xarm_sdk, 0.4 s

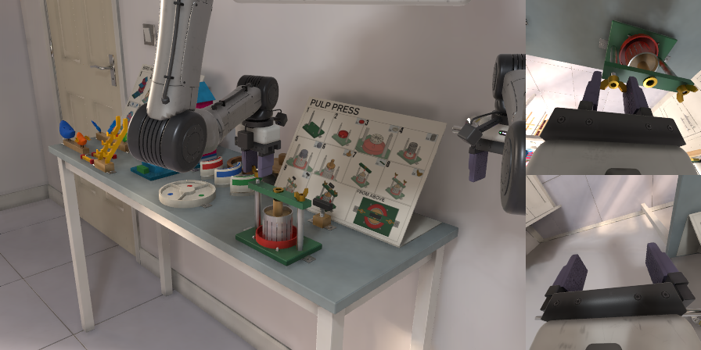R 158 -248 248, -1 -4 -100, 54 84 -4, 94. L 285 248 168, 0 0 -100, -41 -91 0, 37. Base. Camera -732 -133 549, 88 32 -34, 34 -94 0
right.set_servo_cartesian([157.6, -248.0, 247.8, -177.7, 0.8, 147.4])
right.set_gripper_position(850)
left.set_servo_cartesian([285.0, 247.6, 167.8, -180.0, 0.0, -24.2])
left.set_gripper_position(333)
base.move(0.0, 0.0, 0.0)

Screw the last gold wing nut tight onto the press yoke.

right.set_servo_cartesian([157.6, -248.2, 247.5, -177.7, 0.7, 147.4])
left.set_servo_cartesian([284.5, 247.3, 158.0, -179.9, 0.0, -23.8])
left.set_gripper_position(233)
base.move(0.0, -0.2, 0.0)
